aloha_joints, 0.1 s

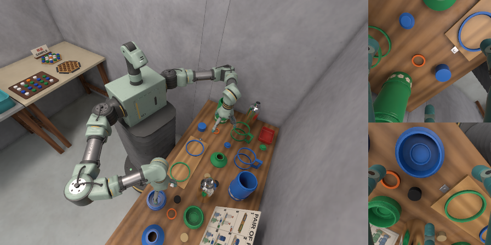R joints 90 46 -93 116 -124 106 99, 443 -209 131, -1 0 -100, -46 89 0, 128, tips 0 -73 147, 62 36 147, -62 36 147. L joints 93 58 -79 115 -128 127 -77, 430 297 223, 0 0 -100, 0 -100 0, 142, tips 0 82 147, 71 -41 147, -71 -41 147. Torso joints 337. Base. Camera 698 -355 1025, -42 47 -78, 71 70 4
[1.628, 1.015, -1.373, 2.015, -2.228, 2.223, -1.345, 1.00, 0.000, 0.082, 0.147, 0.071, -0.041, 0.147, -0.071, -0.041, 0.147, 1.576, 0.807, -1.619, 2.023, -2.171, 1.851, 1.723, 0.90, 0.000, -0.073, 0.147, 0.062, 0.036, 0.147, -0.062, 0.036, 0.147, 0.337, 0.000, 0.000, 0.000]

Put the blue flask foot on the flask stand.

[1.628, 1.015, -1.373, 2.014, -2.228, 2.223, -1.345, 1.00, 0.000, 0.082, 0.147, 0.071, -0.041, 0.147, -0.071, -0.041, 0.147, 1.505, 0.896, -1.673, 2.010, -2.208, 1.745, 1.546, 0.91, 0.000, -0.074, 0.147, 0.063, 0.036, 0.147, -0.063, 0.036, 0.147, 0.337, 0.000, 0.000, 0.000]
